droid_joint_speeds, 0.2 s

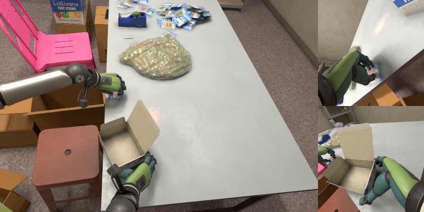R joints -27 12 -19 116 -12 -33 82, 383 -96 44, 38 64 -67, 83 -55 -6, 96, tips 15 -22 117, 21 116 118, 4 117 119, -12 115 117, -28 113 96. L joints 28 21 -39 73 41 -37 -42, 633 130 16, 39 13 -91, -52 85 -10, 17, tips 13 -31 124, 21 -64 125, 4 -63 125, -12 -64 122, -27 -66 109. Camera 139 -235 735, 58 18 -79, 44 -89 12

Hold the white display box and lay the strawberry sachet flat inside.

[0.00, 0.00, 0.00, 0.00, 0.00, 0.00, 0.00, 0.00, 0.000, 0.011, 0.005, 0.001, -0.008, 0.006, 0.000, -0.009, 0.005, 0.000, -0.010, 0.006, 0.000, -0.006, 0.003, -0.21, -0.10, 0.20, 0.32, -0.55, -0.45, 0.79, 0.80, 0.006, -0.002, -0.001, 0.000, 0.000, 0.000, 0.000, 0.000, 0.000, 0.000, 0.000, 0.000, 0.000, 0.000, 0.000]
